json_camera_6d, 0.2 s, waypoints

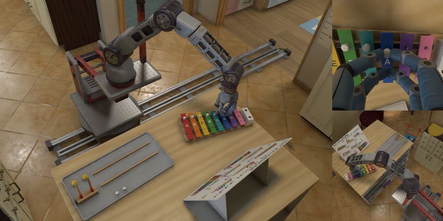R 296 4 1504, -1 66 75, 97 -17 17, 7, tips 19 -12 146, 18 11 146, -18 4 146, -18 -6 146. Base. Camera 1204, 2 -66 -75
{"arm": {"position": [0.296, 0.004, 1.504], "rotation": [-0.236, -0.727, 0.644, 0.972, -0.170, 0.165], "gripper": 0.007, "thumb": [0.019, -0.012, 0.146], "index": [0.018, 0.011, 0.146], "middle": [-0.018, 0.004, 0.146], "ring": [-0.018, -0.006, 0.146]}, "base": [0.000, 0.000, 0.000]}

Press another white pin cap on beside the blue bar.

{"arm": {"position": [0.297, 0.010, 1.511], "rotation": [-0.230, -0.727, 0.647, 0.973, -0.166, 0.160], "gripper": 0.000, "thumb": [0.019, 0.009, 0.134], "index": [0.018, -0.019, 0.128], "middle": [-0.018, -0.025, 0.126], "ring": [-0.018, 0.023, 0.127]}, "base": [0.000, -0.001, 0.000]}
